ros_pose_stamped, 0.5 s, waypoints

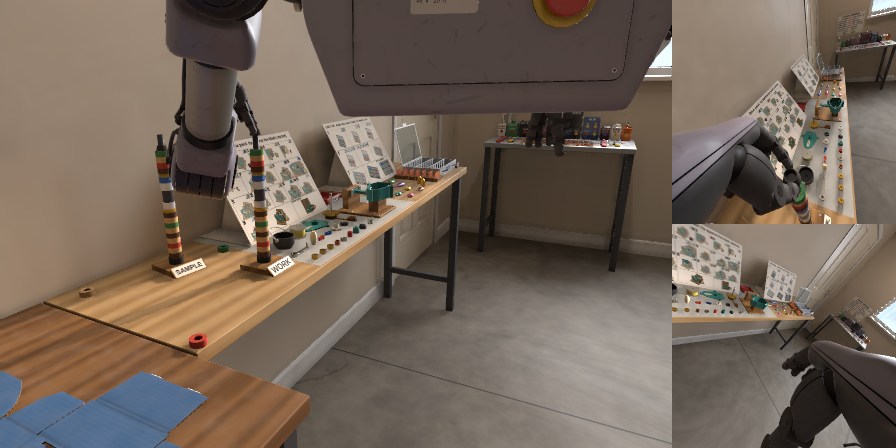R 465 -290 305, 0 0 -100, 100 0 0, 96, tips 15 -12 123, 26 105 124, 5 106 125, -16 106 122, -40 102 103. L 614 311 335, 3 -37 -93, -98 -18 4, 8, tips 15 -30 124, 22 -61 126, 5 -44 70, -11 -40 63, -27 -38 57. Base. Camera -470 116 445, 95 1 -30, 0 -100 -2
right_pose: {position: {x: 0.4647, y: -0.2899, z: 0.3048}, orientation: {x: -0.707, y: -0.707, z: 0.000, w: 0.000}}
right_gripper: {position: 0.0960}
right_thumb: {thumb_x: 0.0150, thumb_y: -0.0120, thumb_z: 0.1231}
right_index: {index_x: 0.0259, index_y: 0.1054, index_z: 0.1244}
right_middle: {middle_x: 0.0050, middle_y: 0.1063, middle_z: 0.1253}
right_ring: {ring_x: -0.0161, ring_y: 0.1062, ring_z: 0.1217}
right_little: {little_x: -0.0397, little_y: 0.1020, little_z: 0.1032}
left_pose: {position: {x: 0.6141, y: 0.3113, z: 0.3351}, orientation: {x: 0.757, y: -0.625, z: 0.132, w: 0.137}}
left_gripper: {position: 0.0078}
left_thumb: {thumb_x: 0.0152, thumb_y: -0.0297, thumb_z: 0.1243}
left_index: {index_x: 0.0217, index_y: -0.0614, index_z: 0.1256}
left_middle: {middle_x: 0.0050, middle_y: -0.0436, middle_z: 0.0704}
left_ring: {ring_x: -0.0114, ring_y: -0.0404, ring_z: 0.0627}
left_little: {little_x: -0.0272, little_y: -0.0379, little_z: 0.0565}
base: {forward: 0.0000, left: 0.0000, turn_left: 0.000}

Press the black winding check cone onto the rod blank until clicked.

right_pose: {position: {x: 0.4646, y: -0.2899, z: 0.3048}, orientation: {x: -0.707, y: -0.707, z: 0.000, w: 0.000}}
left_pose: {position: {x: 0.6137, y: 0.3111, z: 0.3047}, orientation: {x: 0.757, y: -0.625, z: 0.132, w: 0.138}}
left_gripper: {position: 0.0000}
left_thumb: {thumb_x: 0.0152, thumb_y: -0.0349, thumb_z: 0.1234}
left_index: {index_x: 0.0217, index_y: -0.0563, index_z: 0.1246}
left_middle: {middle_x: 0.0050, middle_y: -0.0436, middle_z: 0.0684}
left_ring: {ring_x: -0.0114, ring_y: -0.0414, ring_z: 0.0606}
left_little: {little_x: -0.0271, little_y: -0.0389, little_z: 0.0556}
